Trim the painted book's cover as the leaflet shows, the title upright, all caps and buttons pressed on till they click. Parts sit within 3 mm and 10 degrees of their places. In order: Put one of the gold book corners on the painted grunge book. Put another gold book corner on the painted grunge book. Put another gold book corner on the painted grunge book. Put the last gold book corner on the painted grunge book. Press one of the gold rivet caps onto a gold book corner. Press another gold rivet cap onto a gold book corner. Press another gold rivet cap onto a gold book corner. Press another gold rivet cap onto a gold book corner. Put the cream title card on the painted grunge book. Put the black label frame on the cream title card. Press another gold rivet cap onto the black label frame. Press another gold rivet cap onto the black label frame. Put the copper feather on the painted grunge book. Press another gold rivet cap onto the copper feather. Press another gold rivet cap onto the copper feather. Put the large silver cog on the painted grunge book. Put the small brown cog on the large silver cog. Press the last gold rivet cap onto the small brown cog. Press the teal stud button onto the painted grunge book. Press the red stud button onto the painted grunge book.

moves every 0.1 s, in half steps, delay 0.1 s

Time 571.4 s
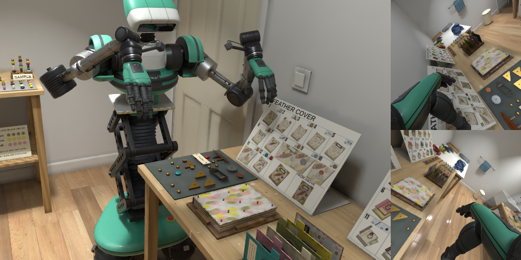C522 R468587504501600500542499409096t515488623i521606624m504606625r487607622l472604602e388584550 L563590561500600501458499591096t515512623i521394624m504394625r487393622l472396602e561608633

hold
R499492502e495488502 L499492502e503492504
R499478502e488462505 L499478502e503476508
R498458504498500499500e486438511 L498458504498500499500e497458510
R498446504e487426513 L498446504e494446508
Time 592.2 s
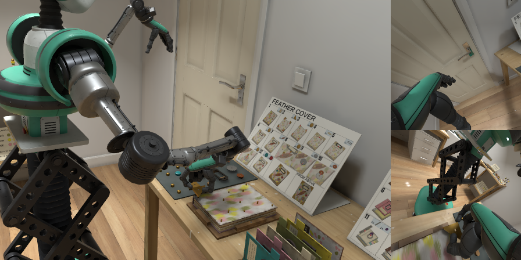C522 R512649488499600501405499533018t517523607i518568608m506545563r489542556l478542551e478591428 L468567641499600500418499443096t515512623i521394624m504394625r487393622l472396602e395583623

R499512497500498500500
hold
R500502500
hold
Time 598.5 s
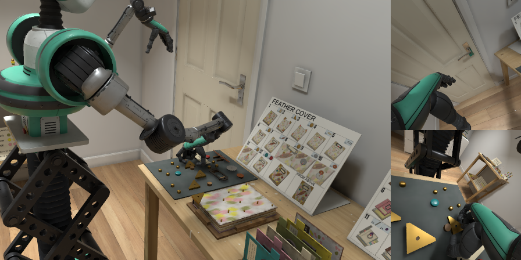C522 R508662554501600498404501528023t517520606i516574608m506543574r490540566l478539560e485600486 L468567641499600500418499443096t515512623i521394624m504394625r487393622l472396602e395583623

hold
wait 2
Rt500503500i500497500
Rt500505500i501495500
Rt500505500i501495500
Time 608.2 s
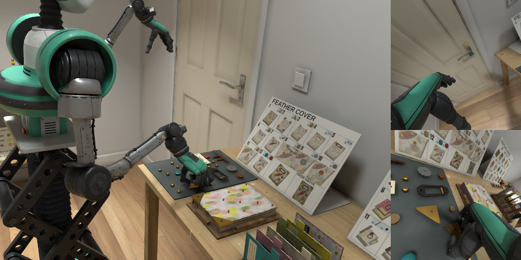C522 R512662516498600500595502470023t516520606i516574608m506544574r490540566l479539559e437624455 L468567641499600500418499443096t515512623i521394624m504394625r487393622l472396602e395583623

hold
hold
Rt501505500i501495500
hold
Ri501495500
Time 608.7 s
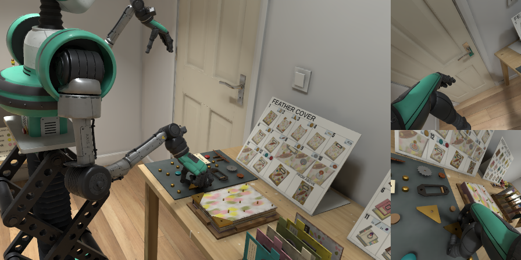C522 R512663516498600500595502470020t517522606i517571608m506544574r490540566l479539559e437624455 L468567641499600500418499443096t515512623i521394624m504394625r487393622l472396602e395583623

Rt500502500i500495500
Rt500500499i500497499
Rt500506498i501492497m500500497r500500497l500500498
Rt501512495i502488494
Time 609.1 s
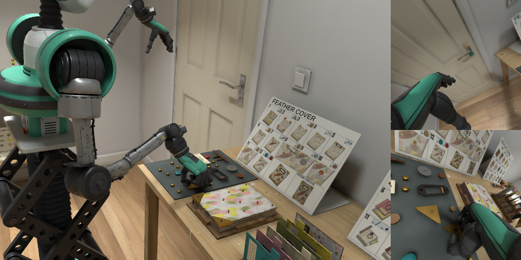C522 R512662516498600500595502470018t517523607i517568608m506544574r490540566l479539559e437624455 L468567641499600500418499443096t515512623i521394624m504394625r487393622l472396602e395583623

Rt501512496i502489495m500500497l501500497
R500494500t500507497i501493497m500500497r500500497
R500480500t500505498i501495498m500500497l501501498
R507458495m500500497r500500497l500500498
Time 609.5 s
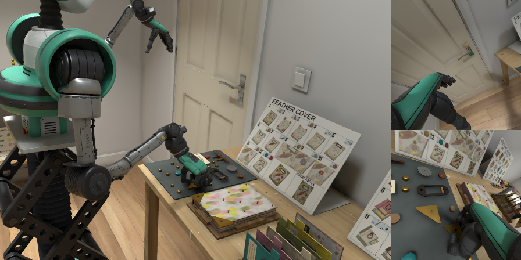C522 R512661516498600500595502470018t517523607i517569608m506544569r490540562l480539556e437624456 L468567641499600500418499443096t515512623i521394624m504394625r487393622l472396602e395583623

R517438488m500500497r500500497l500500498
R539438475m500500497l500500498
R565454461m500500497r500500497l500501498
R590474447e551488488
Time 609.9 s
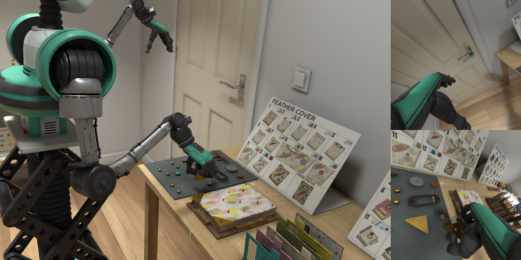C522 R519650511498600500595502470018t517524607i517569608m506544566r491540559l479540553e443624456 L468567641499600500418499443096t515512623i521394624m504394625r487393622l472396602e395583623

R606490437501500503500m500500497r499501498l500501498e557484484
R612496433501498503500t500505498i501494497m500501498
R613498431t500507498i501492497l500501499
R613498431500500500500t500508497i501491496r500501499
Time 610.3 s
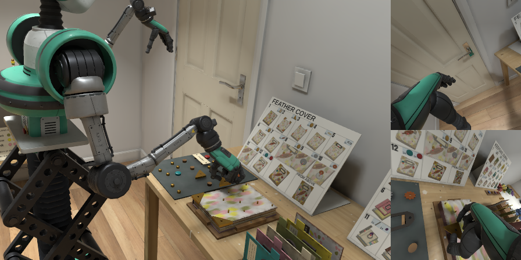C522 R542649498495600501596505471018t517524607i517569608m506545563r490541557l479541551e455620453 L468567641499600500418499443096t515512623i521394624m504394625r487393622l472396602e395583623

R616498431500500500500t501510496i502490495
R610498432500500500500t500511496i502488495r500501499
R600498439500500500500t500513495i502487494r500502499
R581500451
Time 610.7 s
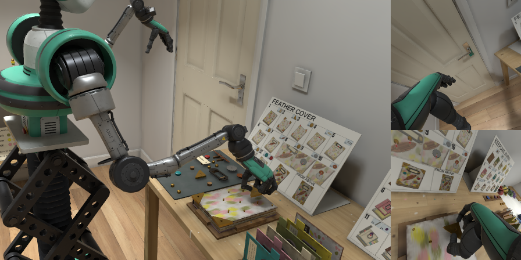C522 R564649484493600501596507471018t517524607i517569607m506545563r490542556l478541551e468614453 L468567641499600500418499443096t515512623i521394624m504394625r487393622l472396602e395583623

R557504466t501515494i503485494
R532510480
R513516493
R501514498t502513495i502487494
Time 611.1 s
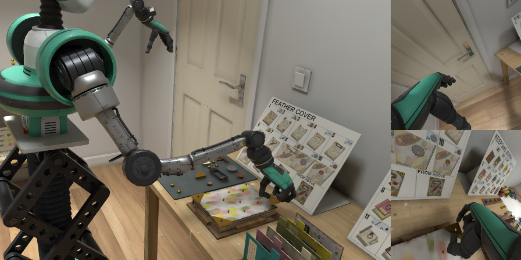C522 R572651479494600501596506471018t517524607i518569608m506545563r490543556l478541551e473611454 L468567641499600500418499443096t515512623i521394624m504394625r487393622l472396602e395583623

R498508499500500500500t501509497i501491497m500500499l500501499
Rt501507497i500493497
hold
hold
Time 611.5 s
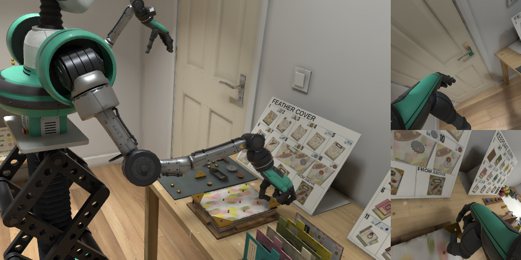C522 R572652479493600501596506471018t517524607i517569608m506545562r490543556l478542550e472611454 L468567641499600500418499443096t515512623i521394624m504394625r487393622l472396602e395583623

hold
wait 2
R500500504501498498500
R499500506504496497500
R499504506
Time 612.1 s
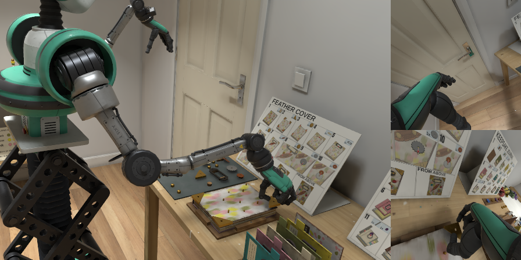C522 R572652480494600501596506472018t517524607i517569608m506545562r490543556l478542550e472612454 L468567641499600500418499443096t515512623i521394624m504394625r487393622l472396602e395583623

R498508504503498499500
R498512504
R499514502
R500512500
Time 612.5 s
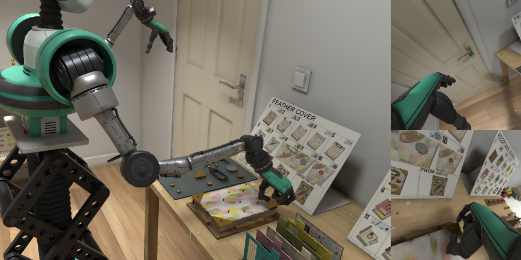C522 R572654480495600503596506474018t517524607i517569608m506545562r490543556l478542550e471612454 L468567641499600500418499443096t515512623i521394624m504394625r487393622l472396602e395583623

hold
R500504500i502491497
Ri502492497
R500500500i501492497
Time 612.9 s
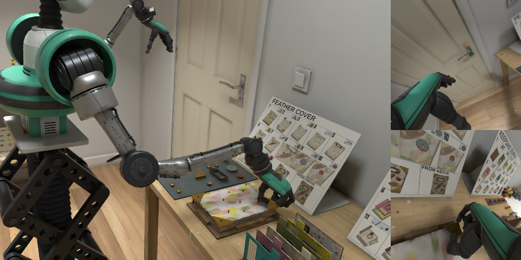C522 R572655480495600503596506473018t517524607i517569608m506545562r490543556l478542550e471612454 L468567641499600500418499443096t515512623i521394624m504394625r487393622l472396602e395583623

Rt500508497i501491496
Rt500507498i501492497
hold
Rt500505498i501494498
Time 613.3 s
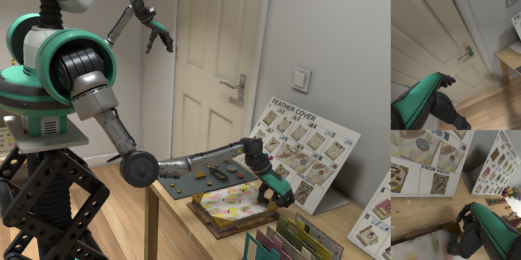C522 R572655480495600503596506474018t517524607i517569608m506545562r490543556l478542550e471612454 L468567641499600500418499443096t515512623i521394624m504394625r487393622l472396602e395583623

Rt500502499i500498499
Rt500499500i499501500
Rt500498500i500502500
Rt500497500i500502500
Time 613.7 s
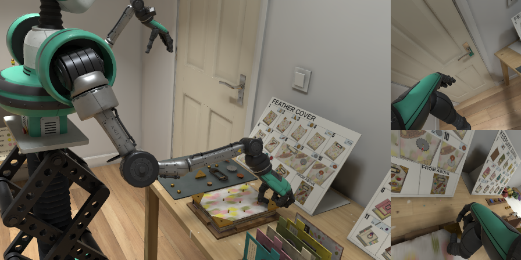C522 R572655480495600503596506474018t517523607i517569608m506545562r490543556l478542550e471612454 L468567641499600500418499443096t515512623i521394624m504394625r487393622l472396602e395583623

Rt500497500i500504500m500499504r500499502l500499501
Rm500499506r500498506l501498505
Rm500501507r500499504l501497505
R500498500m500500506r500498506l501498506
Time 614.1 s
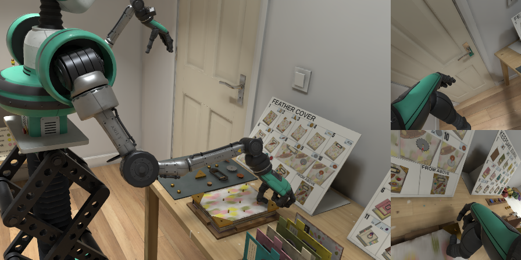C522 R572655480495600503596506473023t517520607i517573608m506544567r490542559l478541553e471612454 L468567641499600500418499443096t515512623i521394624m504394625r487393622l472396602e395583623

R500488500i500500499m500500506r500499505l500500503
R497478501l500500503
R493476505m500499503
R484482514r500500501
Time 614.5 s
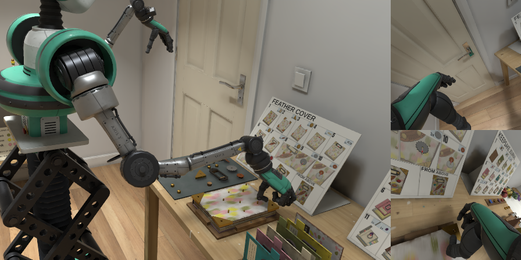C522 R572652481495600503596506473023t517520607i517573607m506544573r490541565l478540558e471612454 L468567641499600500418499443096t515512623i521394624m504394625r487393622l472396602e395583623

R468490533498500499500l500500501
R448498550r500500501e474516503
R430502568e465522507
R417500579e460526513
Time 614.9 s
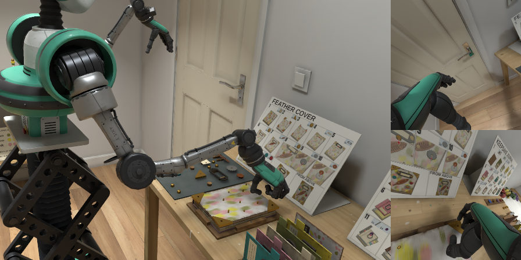C522 R566651487496600502596505473023t517520607i517573607m506543574r490541566l478539559e468614454 L468567641499600500418499443096t515512623i521394624m504394625r487393622l472396602e395583623

R411500587498502499500e460526522
R411502587
R411502587
R409502586
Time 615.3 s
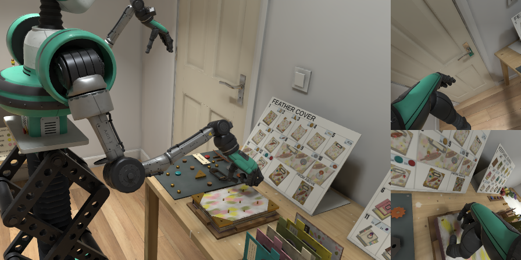C522 R546651506497600501596503472023t517520607i517573607m506543574r490541566l478539559e458620460 L468567641499600500418499443096t515512623i521394624m504394625r487393622l472396602e395583623

R409500586500502500500
R412502586498502499500
R418502582e488506528
R428506571e503500517
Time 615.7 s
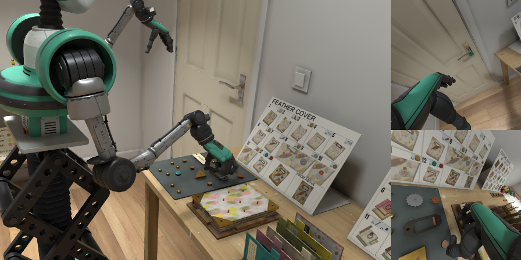C522 R528651524498600500596502471023t517520607i517573607m506543574r490541566l478539559e451623467 L468567641499600500418499443096t515512623i521394624m504394625r487393622l472396602e395583623

R447516552e501500512
R464528536e499500506
R482528518e502500501
R494520504
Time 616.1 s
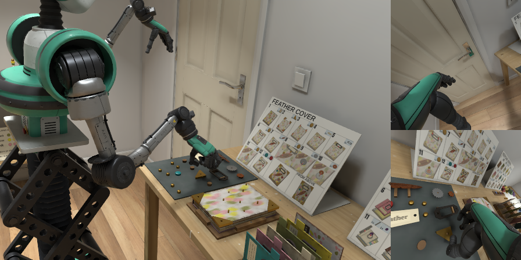C522 R518655534498600500596502471023t517520607i517573607m506543574r490541566l478539559e452623468 L468567641499600500418499443096t515512623i521394624m504394625r487393622l472396602e395583623

R500510500
hold
R500500500
hold
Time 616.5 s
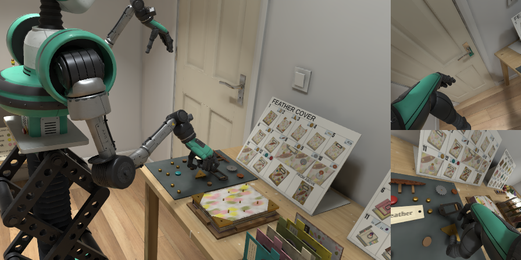C522 R518656534498600500596502471023t517520607i517573607m506543574r490541566l478539559e452623468 L468567641499600500418499443096t515512623i521394624m504394625r487393622l472396602e395583623

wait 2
R501502498500502500500
R501504498
R498510499
R498514499
R500518500
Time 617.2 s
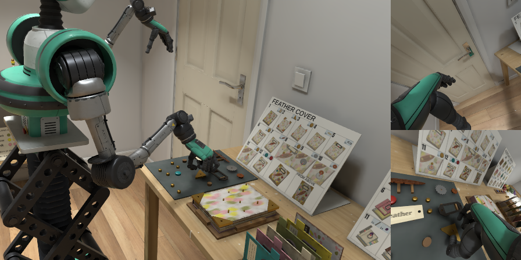C522 R517658534498600500595502470023t517520607i517573607m506543574r490541566l478539559e451623468 L468567641499600500418499443096t515512623i521394624m504394625r487393622l472396602e395583623

R500516500
R500512500
R500508500
hold
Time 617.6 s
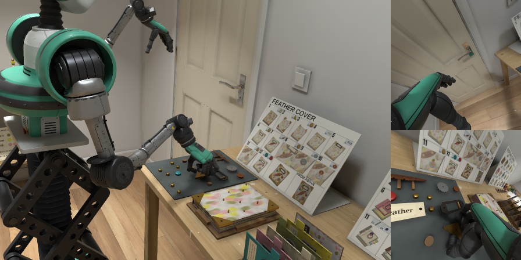C522 R518661534498600500596502470023t517520607i517573607m506543574r490541566l478539559e451624468 L468567641499600500418499443096t515512623i521394624m504394625r487393622l472396602e395583623

hold
hold
Rt500506499i500495500
hold
Rt500505500
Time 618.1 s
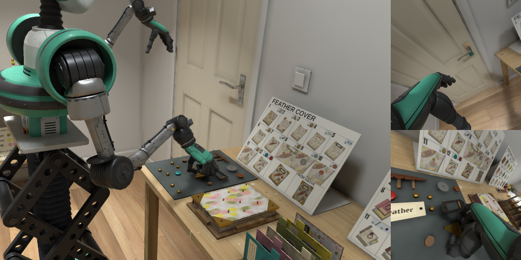C522 R518661534498600500595502470017t517524606i517570607m506543574r490541566l478539559e450624468 L468567641499600500418499443096t515512623i521394624m504394625r487393622l472396602e395583623

Rt500499500i500500501
Rt500503499i501495498m500500499r500500499
Rt501508497i502490496m500500497r500500497l501500498
Rt501510496i502489495
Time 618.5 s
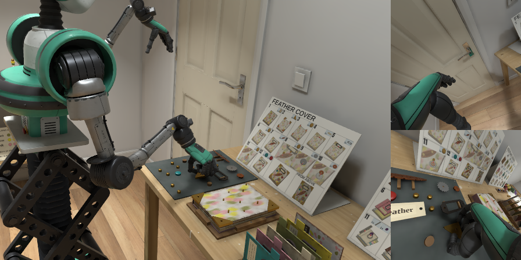C522 R518661534498600500595502470017t517524607i517569607m506543573r490541565l478539559e450624468 L468567641499600500418499443096t515512623i521394624m504394625r487393622l472396602e395583623

Rt500509497i501491497m500500497r500500497l501501497
R500492500t500507498i501493498m500500497r500500497
R500480500m500500497l501500498
R504462497500496500500m500500497r500500497l500500498
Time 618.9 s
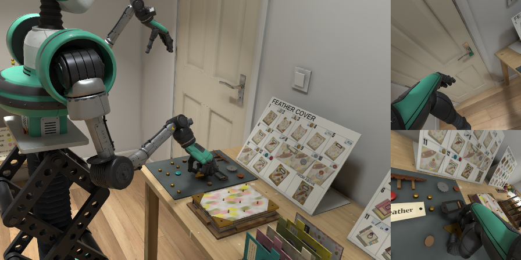C522 R518660534498600500595502470017t517524607i517569608m506543569r490541561l479540556e451624468 L468567641499600500418499443096t515512623i521394624m504394625r487393622l472396602e395583623

R510446494500488500500m500500497l500500498
R522444487500472500500
R537458476500454500500m500500497r500501497l500501498
R553478466497436501500m500500497e541474422
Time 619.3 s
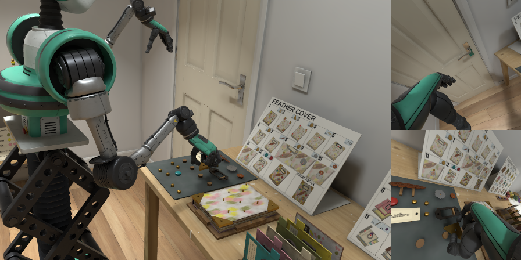C522 R522650531498600500599502489017t517524607i517569608m506543566r490541559l479540553e455622463 L468567641499600500418499443096t515512623i521394624m504394625r487393622l472396602e395583623

R565492459497422501500l500501498
R572496455499414502500t501509497i501491497m500501498r499501498l500501498
R573498456499410502500t501511496i501490496
R574496455501410503500t501512495i501489495r499501499
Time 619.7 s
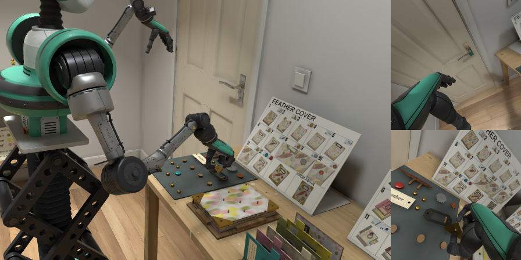C522 R536649523497600496588505546018t517524607i517569608m506544563r490542556l478542551e465613445 L468567641499600500418499443096t515512623i521394624m504394625r487393622l472396602e395583623

R577496454500412504500t501514495i502487495m500501500r500501500
R573496456501418503500t501515494i502486494r500501500
R567498460501426503500
R552502468503442504500
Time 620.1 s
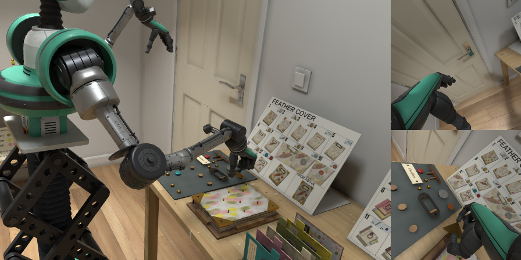C522 R550649514497600493547508588018t517524607i517569608m506545563r490543556l478542551e478601441 L468567641499600500418499443096t515512623i521394624m504394625r487393622l472396602e395583623

R535504480503460504500
R519510489502476501500
R507514495
R501512498
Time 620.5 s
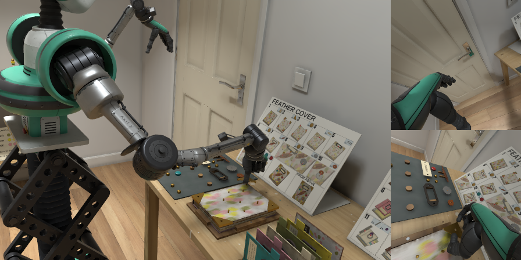C522 R555651511496600494528507596018t516524607i517569608m506545563r490543556l478542551e482599445 L468567641499600500418499443096t515512623i521394624m504394625r487393622l472396602e395583623

R498506499t502510496i502490496m500500499
Rt501506497i501494497
R500500500
hold
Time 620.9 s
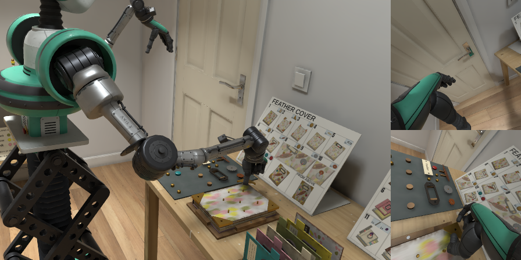C522 R555652511496600494528507596018t517524607i517569608m506545562r490543556l478542551e482599445 L468567641499600500418499443096t515512623i521394624m504394625r487393622l472396602e395583623

Rt501506498
hold
hold
R501500498500504504500
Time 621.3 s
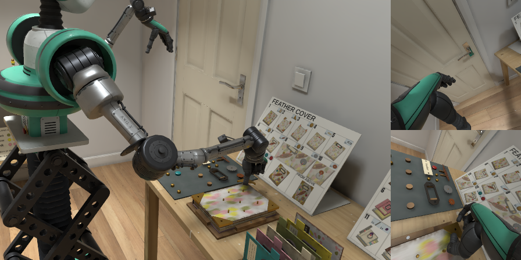C522 R555652511496600494528507596018t517524607i517569608m506545562r490543556l478542551e482599445 L468567641499600500418499443096t515512623i521394624m504394625r487393622l472396602e395583623

R503502499502508510500
R503508499502508510500
R503510499502504505500
R500512500
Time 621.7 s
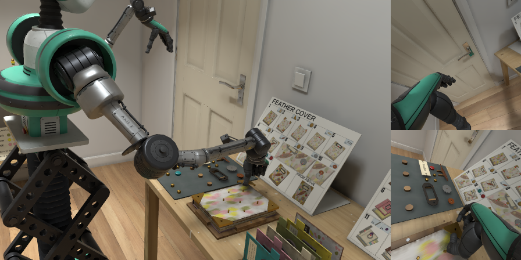C522 R555653510491599495532507594018t517524607i517569608m506545562r490543556l478542551e483600447 L468567641499600500418499443096t515512623i521394624m504394625r487393622l472396602e395583623

R500512500
R500510500
R500506500
hold
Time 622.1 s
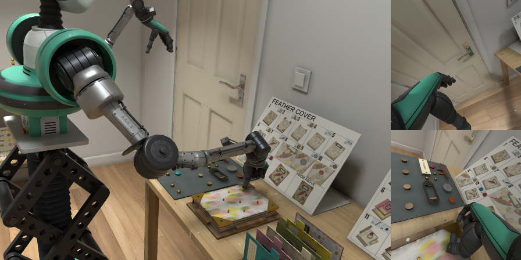C522 R555655511491599496532507594018t518524607i517569608m506545562r490543556l478542551e483600447 L468567641499600500418499443096t515512623i521394624m504394625r487393622l472396602e395583623

hold
R501500498
hold
hold
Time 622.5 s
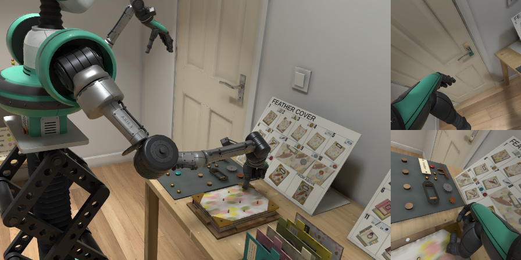C522 R555655511491599496532507594018t518524607i517569608m506545562r490543556l478542551e483600447 L468567641499600500418499443096t515512623i521394624m504394625r487393622l472396602e395583623

Rt500505498i501495498
Rt500502500i500498500
R500500500t500499500i500501500
Rt500498500
Rt500497500i500503500
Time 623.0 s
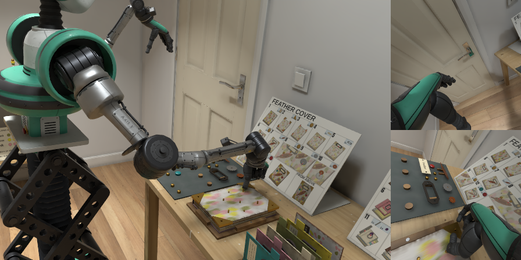C522 R555655511491599496532507594019t518523607i517569608m506545562r490543556l478542551e483600447 L468567641499600500418499443096t515512623i521394624m504394625r487393622l472396602e395583623

Rt500497500i500503500
Rt500497500i500503500
Rt500497500
R500498500
R500490500t499498500
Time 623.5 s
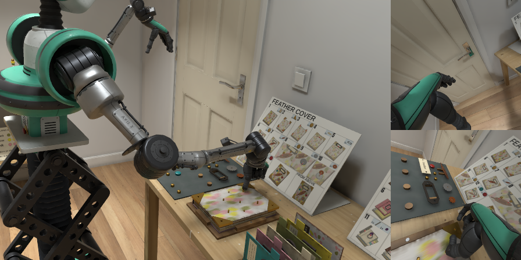C522 R555655511491599495532507594024t518519607i517573608m506545562r490543556l478542551e483600447 L468567641499600500418499443096t515512623i521394624m504394625r487393622l472396602e395583623

R498482499
R496484500t499501500m500499503r500499502l500499501
R489490499m500499506r500497503l501497503
R470496498500502500500r500498506l500499504
